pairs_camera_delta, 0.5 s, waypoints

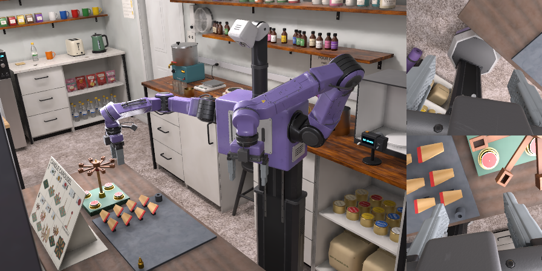R -371 100 1813, 6 93 37, -48 -30 82, 72. L 141 134 1313, 7 92 38, -91 -10 40, 94. Base. Camera 987, -7 -92 -38

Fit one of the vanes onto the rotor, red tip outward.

R: position x=+92 y=+69 z=-9 rotation rx=+0.0 ry=-5.4 rz=-2.7 | L: position x=-1 y=+0 z=+0 | base forward=+0 left=+0 turn_left=-0.1
